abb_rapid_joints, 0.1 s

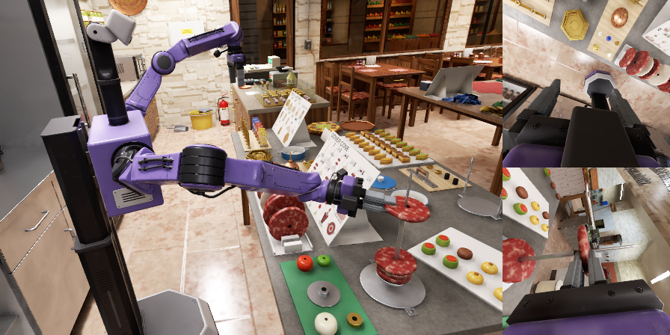R joints 132 61 24 94 -10 74 8, 643 -576 261, 71 -70 -10, 7 -7 100, 14. L joints 145 11 8 44 32 -127 43, 577 318 457, 0 0 -100, 0 -100 0, 94. Torso joints 695. Base. Camera 85 -1065 693, 33 85 -42, 92 -39 -6
T_ROB_R: MoveAbsJ [131.6,60.5,23.8,94.2,-9.9,74.0,8.2], vmax, fine, tool0;
T_ROB_R: g_MoveTo 13.8;
T_ROB_L: MoveAbsJ [145.5,10.7,7.5,44.1,31.9,-127.3,42.7], vmax, fine, tool0;
T_ROB_L: g_MoveTo 94.0;
Set_torso [695.4];
Set_base [0.0,0.0,0.0];

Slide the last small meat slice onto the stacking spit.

T_ROB_R: MoveAbsJ [127.8,59.4,23.9,93.0,-11.5,74.4,11.7], vmax, fine, tool0;
T_ROB_R: g_MoveTo 0.0;
T_ROB_L: MoveAbsJ [145.0,10.6,7.6,43.5,32.2,-127.7,43.0], vmax, fine, tool0;
Set_base [0.0,0.1,0.0];
